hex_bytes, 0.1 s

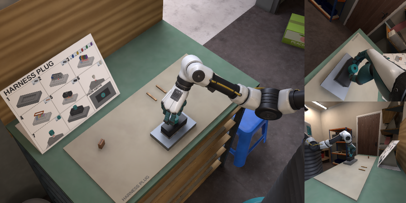R 99 1142 771, -1 100 1, -60 0 -80, 37, tips 15 21 124, 23 72 125, 7 73 125, -10 40 66, -21 39 59. Base. Camera 1247, 1 80 60, 100 -1 0

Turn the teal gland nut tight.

8028058077F77FF5FC9DD800800800800800800800800800800800800800800800800800800
